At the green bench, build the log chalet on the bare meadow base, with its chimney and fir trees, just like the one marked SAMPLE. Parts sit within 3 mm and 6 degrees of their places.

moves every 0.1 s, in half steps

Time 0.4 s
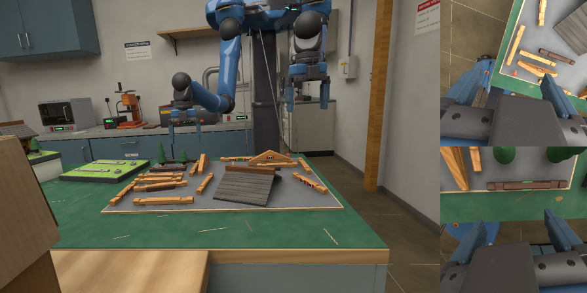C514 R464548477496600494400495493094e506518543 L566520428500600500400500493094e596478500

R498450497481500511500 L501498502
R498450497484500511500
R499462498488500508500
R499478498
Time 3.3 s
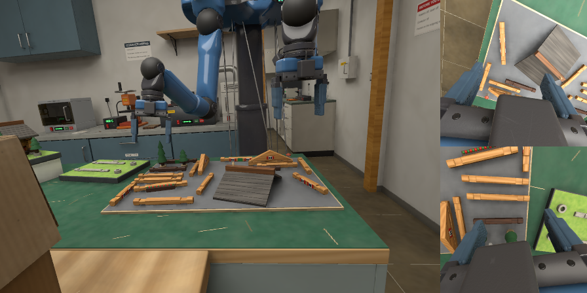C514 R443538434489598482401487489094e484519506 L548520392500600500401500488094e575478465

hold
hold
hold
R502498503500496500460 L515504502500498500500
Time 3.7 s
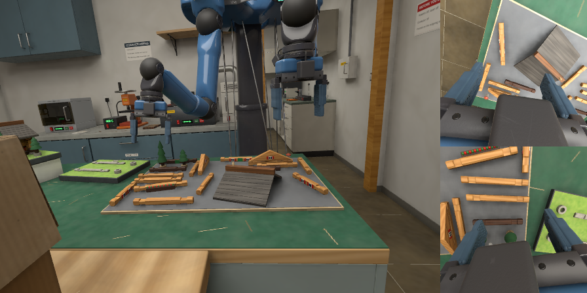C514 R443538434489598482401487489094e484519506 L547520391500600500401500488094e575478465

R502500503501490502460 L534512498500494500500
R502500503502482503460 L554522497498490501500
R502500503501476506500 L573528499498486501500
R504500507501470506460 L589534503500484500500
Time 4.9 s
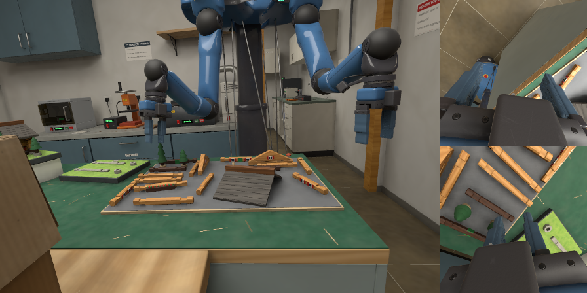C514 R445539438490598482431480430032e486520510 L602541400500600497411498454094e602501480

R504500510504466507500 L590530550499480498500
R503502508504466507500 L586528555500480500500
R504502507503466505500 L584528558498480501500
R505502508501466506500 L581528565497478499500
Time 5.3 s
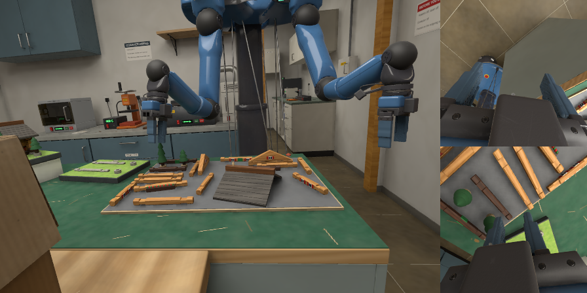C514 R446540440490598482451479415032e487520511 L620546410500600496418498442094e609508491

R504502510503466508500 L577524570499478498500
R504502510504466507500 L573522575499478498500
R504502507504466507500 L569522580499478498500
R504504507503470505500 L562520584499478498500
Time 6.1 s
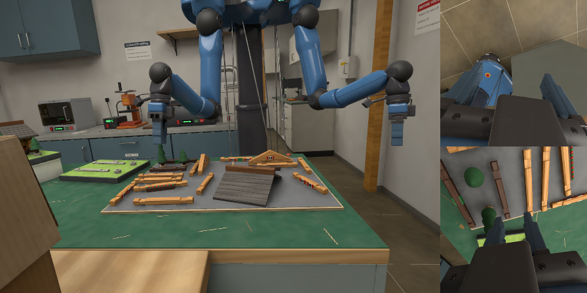C514 R447541442490598483491482402032e489520514 L649556446503600493442496418094e611519520

L534508599501476497500
L525504593501476497500
L517502584500478500500
L510502565500484500500
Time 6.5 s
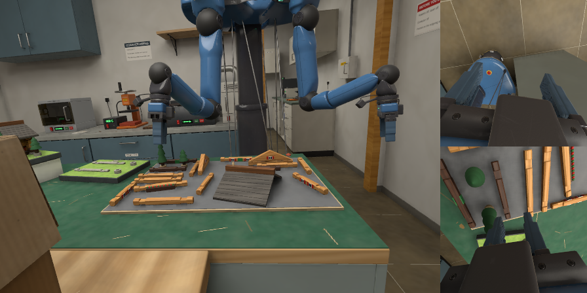C514 R447541443491598483492482402032e489520514 L656557469505600493460495408094e605521533

L505500542502490499500
L501500521
hold
L500500500
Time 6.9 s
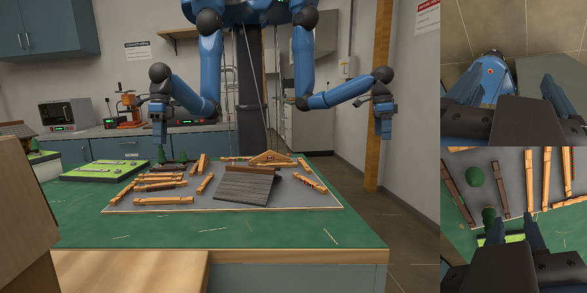C514 R447541443491598483492482402032e489520514 L657557475506600493464496407094e602521536

hold
R501502502502500499500
R507512503505500497500
R513526501510500494500
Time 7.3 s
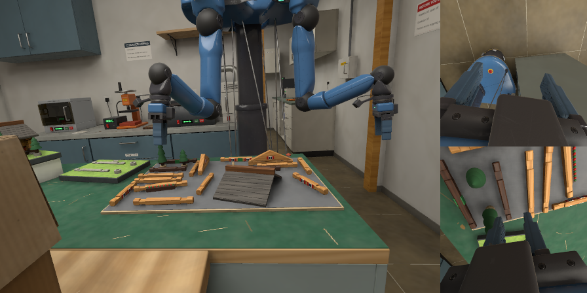C514 R448542443491598484492483402032e489520514 L657557475506600494464496407094e603521536

R518544503516500492500
R521558503520502490500
R518564503515502490500
R513564501510500494500
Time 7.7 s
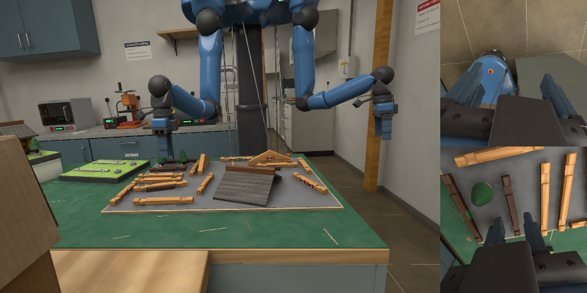C514 R452555443498600497491497400032e488520512 L657557475506600494464496407094e603521536

R508556502507500496500
R503544501502500499485
R500530500
R500518500
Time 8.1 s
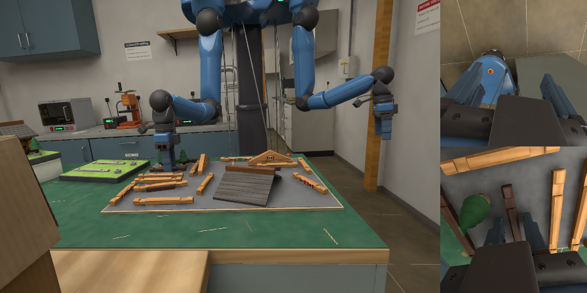C514 R453565443500600500491500400027e489520513 L657557475506600494464496407094e603521536

hold
hold
R500500500500500500483
hold
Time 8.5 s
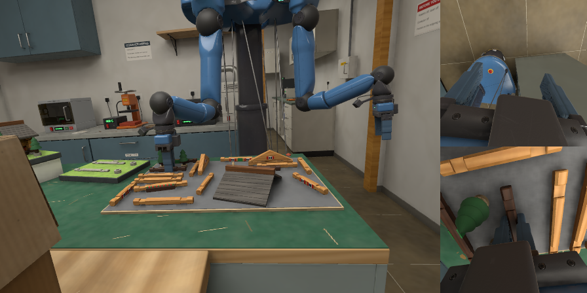C514 R453566443500600500491500400013e489520513 L657557475506600494464496407094e603521536

hold
hold
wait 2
R500486500500502500500
R496472498500504500500
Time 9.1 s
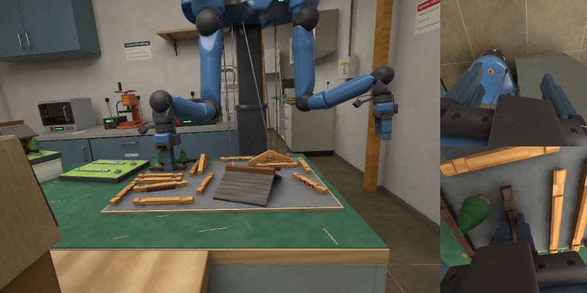C514 R453564443500600500490500401013e489520513 L657557475506600494464496407094e603521536

R485462491500512500500
R471460483500522500500
R459468481500530500500
R454478479500534500500
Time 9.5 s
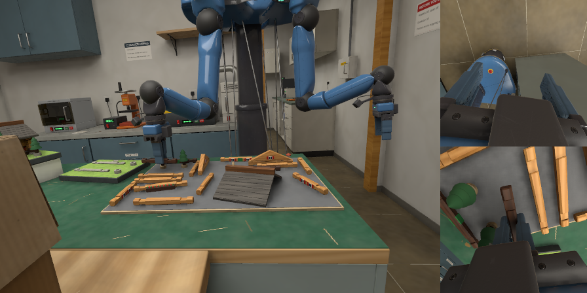C514 R447557440500600500475500403013e485519508 L657557475506600494464496407094e603521536

R454484479500536500500
R454488484500536500500
R457492487500536500500
R456496490501536502500
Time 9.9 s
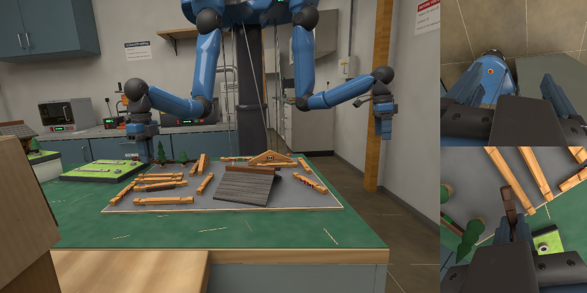C514 R437555437501600500449500414013e479517501 L657557475506600494464496407094e603521536

R455496493501534502500
R456498494498536501500
R458498498498536501500
R458500500500536500500
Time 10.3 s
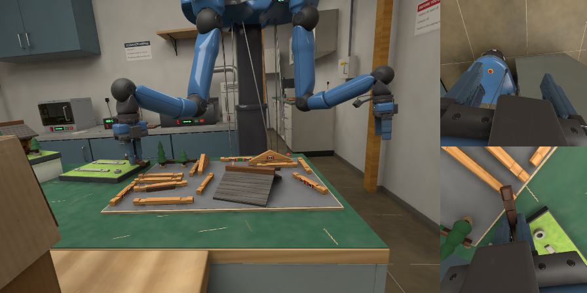C514 R427554435500600500427500431013e474515497 L657557475506600494464496407094e603521536

R457500503500536500500
R458500508500536500500
R460500511500534500500
R461500513500534500500
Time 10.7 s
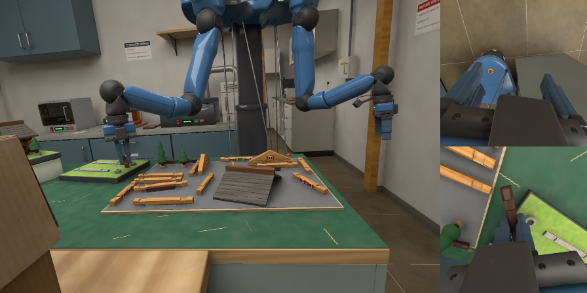C514 R417554437500600500410500457013e469513496 L657557475506600494464496407094e603521536

R460500516501536502500
R461500517501536502500
R461500520500536500500
R461502524500536500500
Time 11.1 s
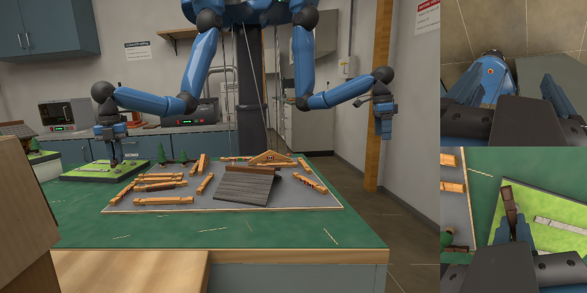C514 R408555441500600500401500484013e465511495 L657557475506600494464496407094e603521536

R463502528498536501500
R464502530500536500500
R464502532500536500500
R465502534501534502500
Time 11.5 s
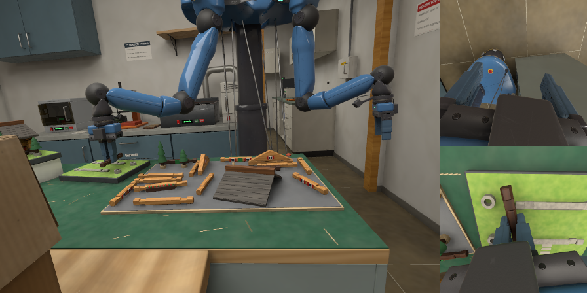C514 R400555448500600500401500512013e462511497 L657557475506600494464496407094e603521536

R468502532501530502500
R475502528500524500500
R484504520500516500500
R490504511500510500500
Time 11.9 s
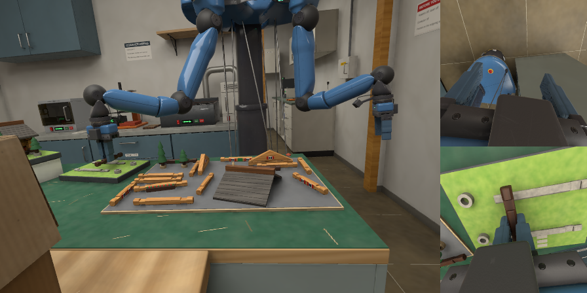C514 R395556454500600500404500527013e459510499 L657557475506600494464496407094e603521536

hold
R500500500
hold
hold
R506508499
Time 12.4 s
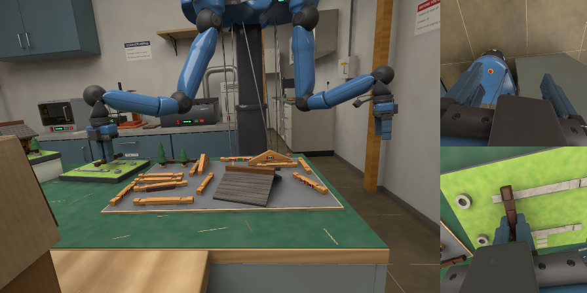C514 R395557454500600500404500528013e459510499 L657557475506600494464496407094e603521536

R511518498500498500500
R506518499
R502514499
R500512500
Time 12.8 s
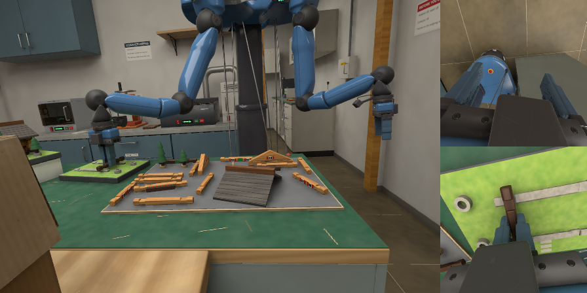C514 R396560453500600500404500528013e460511500 L657557475506600494464496407094e603521536

R500510500
R500510500
R501510502
R501506502
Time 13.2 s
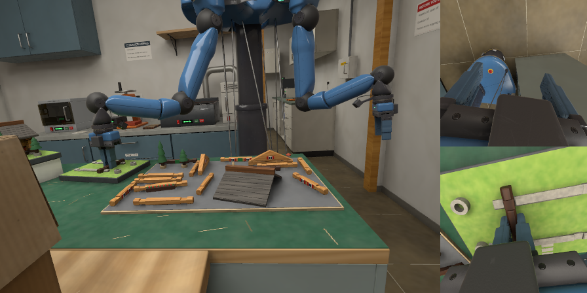C514 R396562453500600500404500528013e461511500 L657557475506600494464496407094e603521536

hold
hold
R500502500500500500513
hold
hold
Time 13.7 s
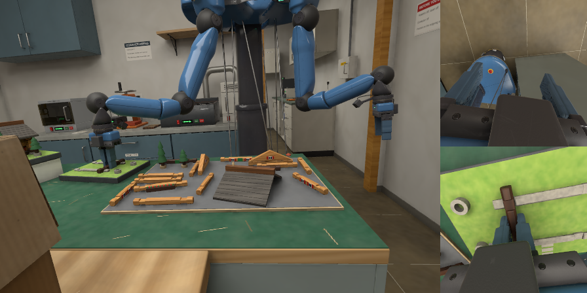C514 R396563453500600500404500528020e461511500 L657557475506600494464496407094e603521536

hold
hold
hold
R501492502
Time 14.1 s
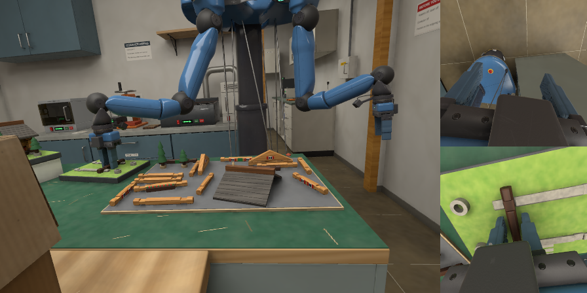C514 R396563453500600500404500528026e461511500 L657557475506600494464496407094e603521536

R501480502
R512466493500504500500
R528454480500510500500
R550456466500516500500
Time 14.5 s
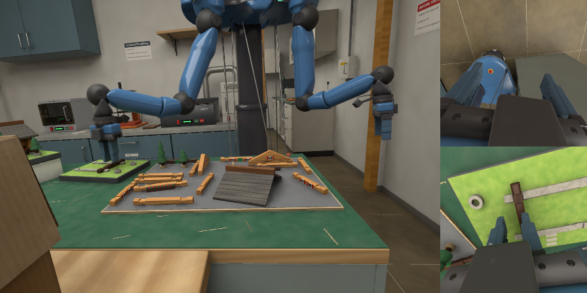C514 R399556451500600500405500531026e462511499 L657557475506600494464496407094e603521536

R570468454500522500500
R584480450499526498506
R591492450499528498500
R592498452502528499500
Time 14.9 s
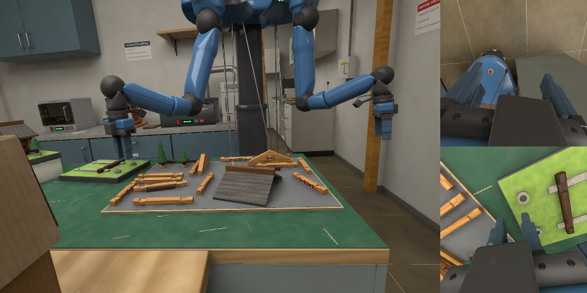C514 R417551441500600500413500549026e469513497 L657557475506600494464496407094e603521536

R592500454500528500500
R593504460499528498500
R595504464499530498500
R597502467499530498500
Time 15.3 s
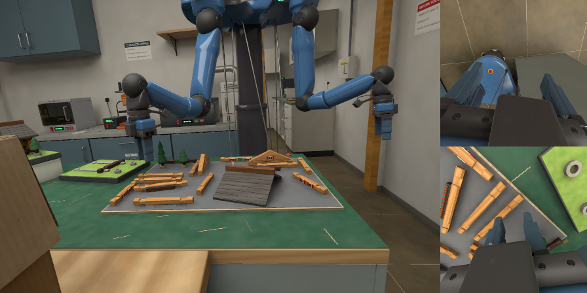C514 R440552430499600500428500569032e478515497 L657557475506600494464496407094e603521536

R599500469497530499500
R601502472497530499500
R601502477497530499500
R600502482499530498500
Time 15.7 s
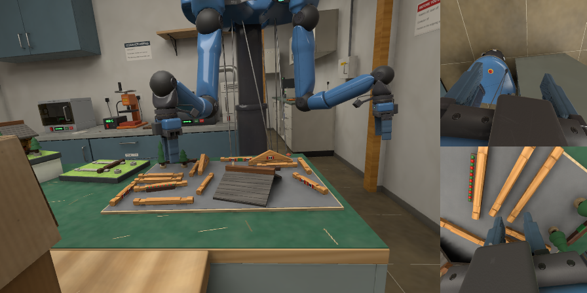C514 R463552424499600499445500584032e486517498 L657557475506600494464496407094e603521536

R600504487499530498500
R602502490499530498500
R603502495499530498500
R603502499499528498500
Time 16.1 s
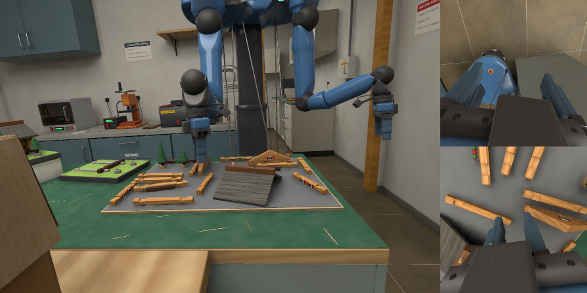C514 R486553422499600498466501594032e492518499 L657557475506600494464496407094e603521536

R604502503500528496500
R603502506500530496500
R602502509501530497500
R603502513502528499500
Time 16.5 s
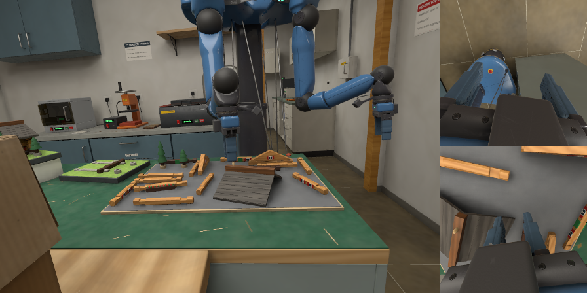C514 R509553424500600499488501599032e497518500 L657557475506600494464496407094e603521536

R601504517502528499500
R593504520502526499500
R577504518502522499500
R556506514502516499500
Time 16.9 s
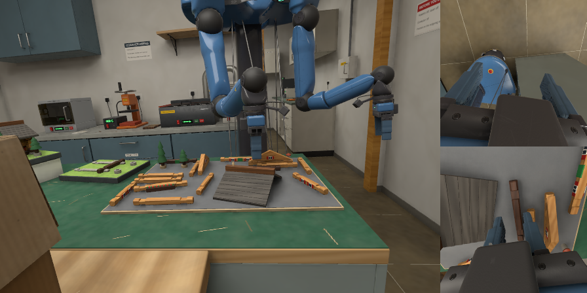C514 R528554428499600500506500600032e503518501 L657557475506600494464496407094e603521536

R534506509501508497500
R517504504499504498500
hold
hold
R500500500
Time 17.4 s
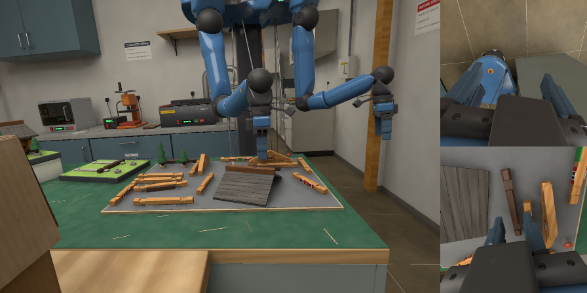C514 R531555429500600500509500600032e504518501 L657557475506600494464496407094e603521536

hold
R496500500
R488500503
R480500503
R473502503
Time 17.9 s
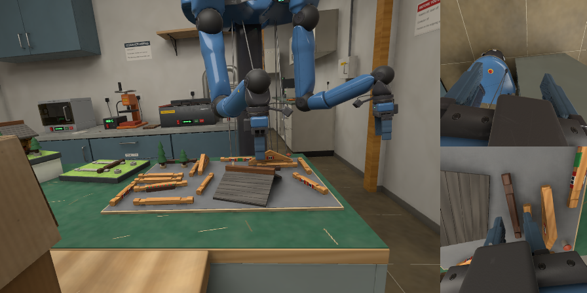C514 R529555429500600500509500600032e503518502 L657557475506600494464496407094e603521536

R469508503
R470516505500502500500
R476524503
R489528502
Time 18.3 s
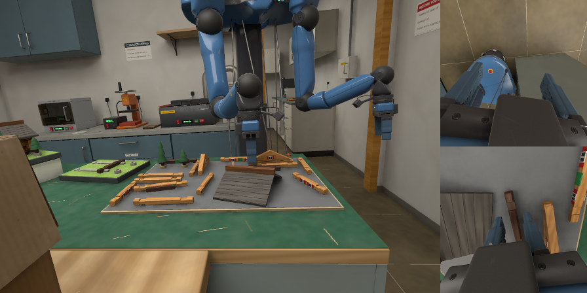C514 R522559430500600500510500600032e500519504 L657557475506600494464496407094e603521536

R498530501
R500526500
R500520500500500500486
R500514500
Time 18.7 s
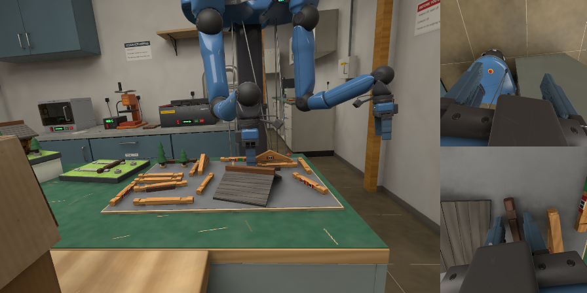C514 R522565430500600500510500600032e500519506 L657557475506600494464496407094e603521536

R504508500
R512502500
R513500499
hold
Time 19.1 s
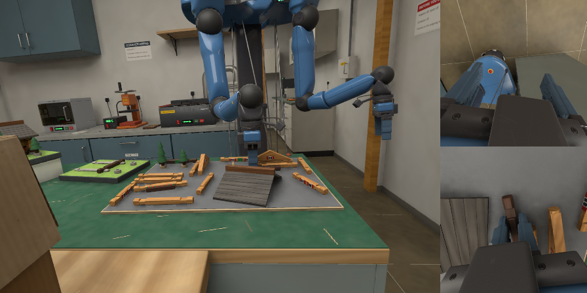C514 R524566430500600500510500600018e501519505 L657557475506600494464496407094e603521536

hold
R498500501500500500482
hold
hold
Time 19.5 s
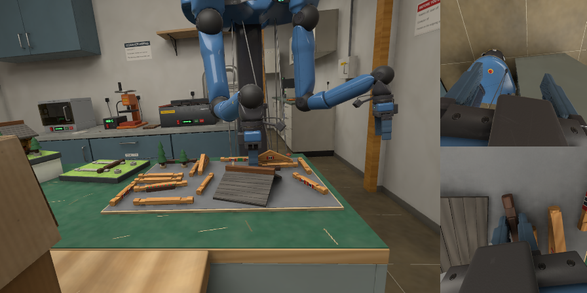C514 R524566430500600500510500600018e501519505 L657557475506600494464496407094e603521536

hold
hold
hold
hold
hold
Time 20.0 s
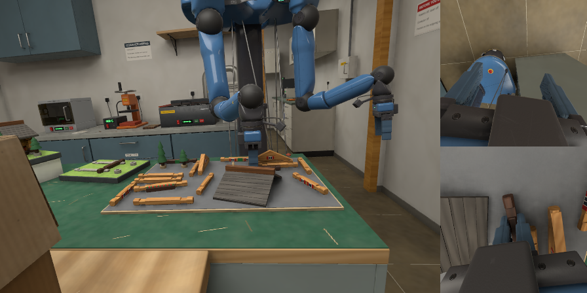C514 R524566430500600500510500600013e501519505 L657557475506600494464496407094e603521536

R500486500
R497470499
R485456495500496500500
R466450491500490500500
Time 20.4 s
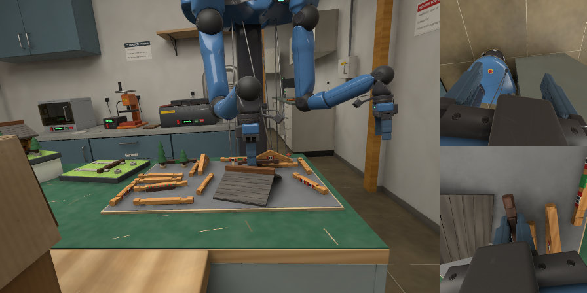C514 R522559429500600500507500600013e501519504 L657557475506600494464496407094e603521536

R436458484500484500500
R412474480498480501500
R400486480498476501500
R397494482498474501500
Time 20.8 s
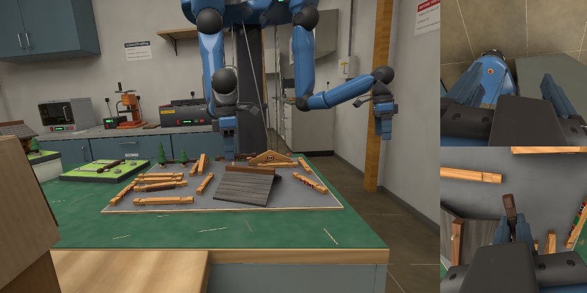C514 R505553425500600499493501600013e497518502 L657557475506600494464496407094e603521536

R396498485498476501500
R397500489499476503500
R397500494502474503500
R395500495504474502500
